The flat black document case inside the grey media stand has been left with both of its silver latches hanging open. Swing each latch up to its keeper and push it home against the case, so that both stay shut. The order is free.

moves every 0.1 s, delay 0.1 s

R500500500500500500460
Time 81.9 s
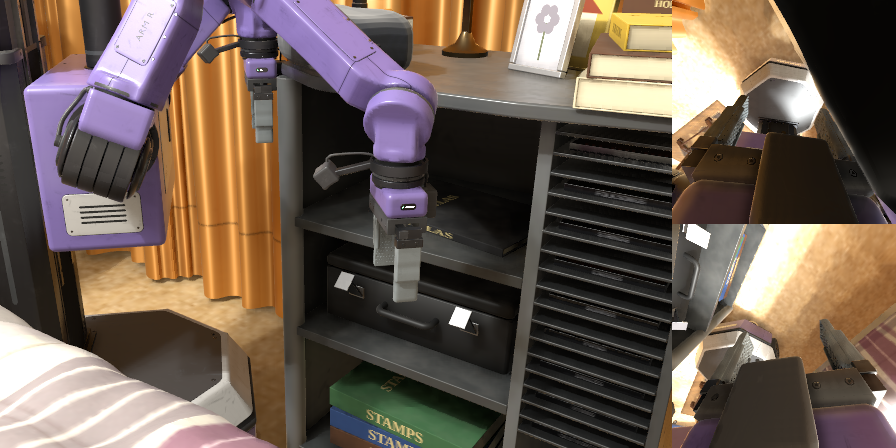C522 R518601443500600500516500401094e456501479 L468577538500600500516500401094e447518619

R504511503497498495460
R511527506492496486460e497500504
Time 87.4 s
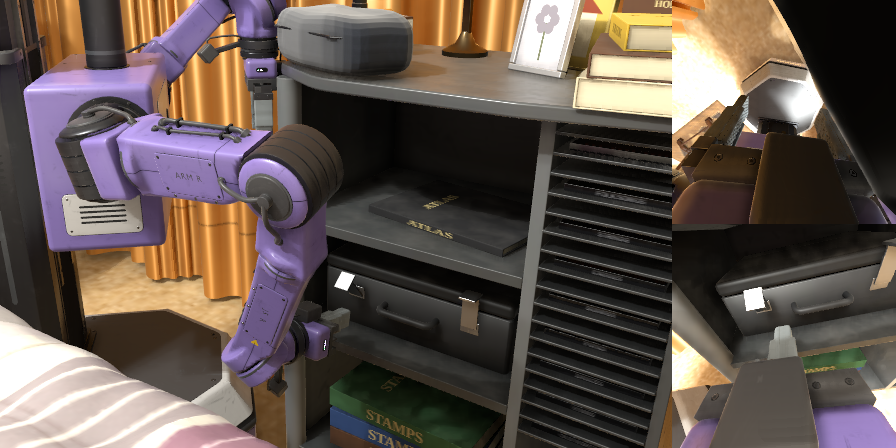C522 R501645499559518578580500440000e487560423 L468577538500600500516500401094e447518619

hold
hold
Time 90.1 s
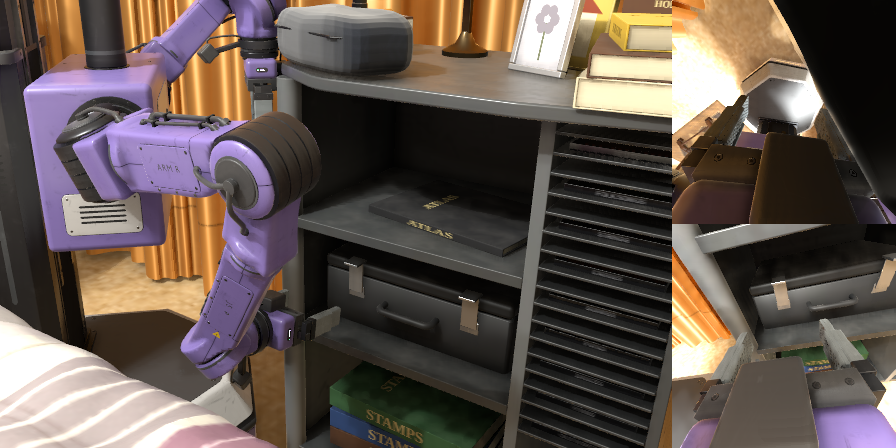C522 R489637491557517580581500442094e480553414 L468577538500600500516500401094e447519619

hold
hold
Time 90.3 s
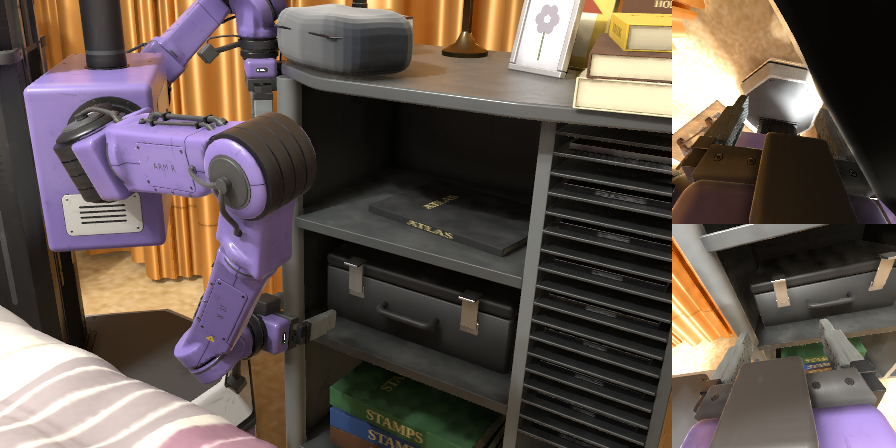C522 R488637490557517580581500442094e479553414 L468577538500600500516500401094e447518619

hold
hold
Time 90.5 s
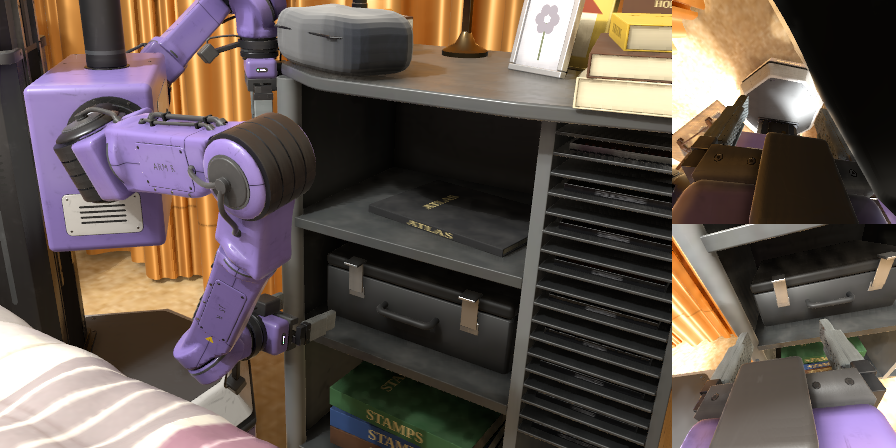C522 R488637490557517580581500442094e479553414 L468577538500600500516500401094e447518619

hold
hold
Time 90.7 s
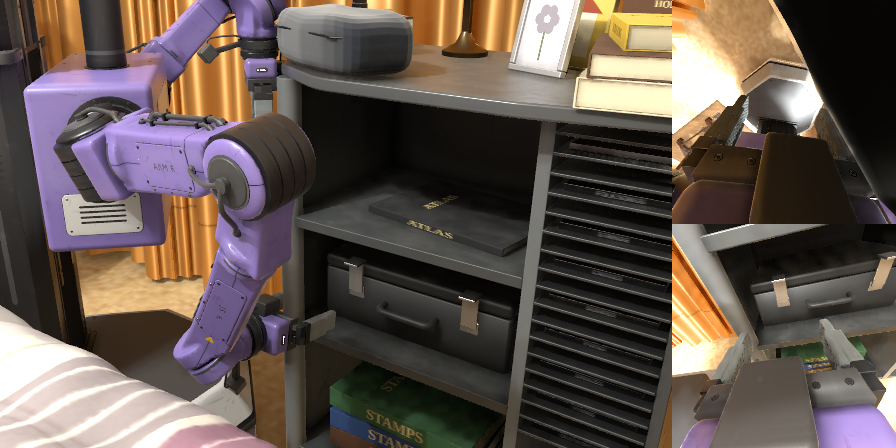C522 R488637490557517580581500442094e479553414 L468577538500600500516500401094e447518619

hold
hold
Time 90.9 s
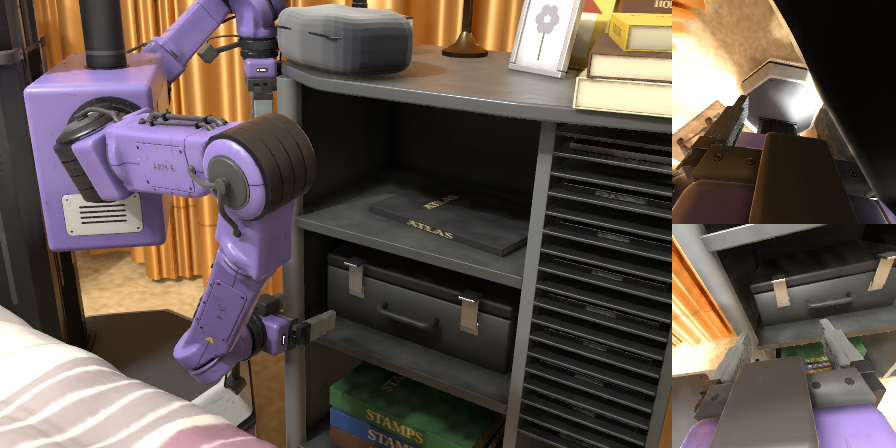C522 R488637490557517580581500442094e479553414 L468577538500600500516500401094e447518619

hold
hold
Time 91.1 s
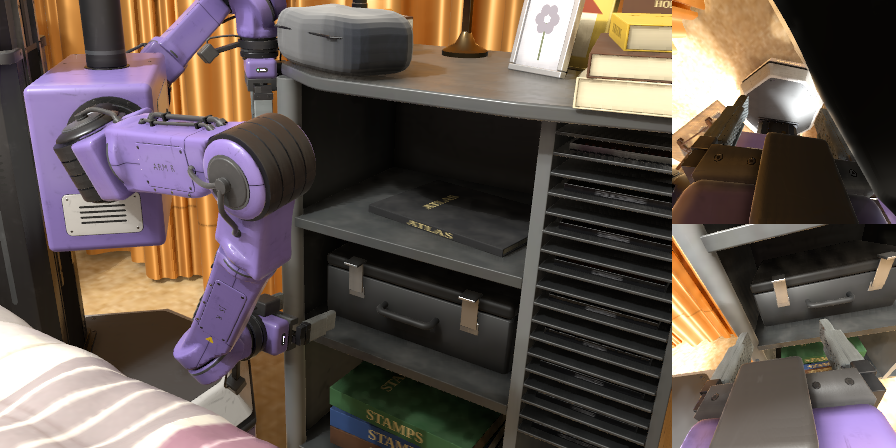C522 R488637490557517580581500442094e479553414 L468577538500600500516500401094e447518619

done
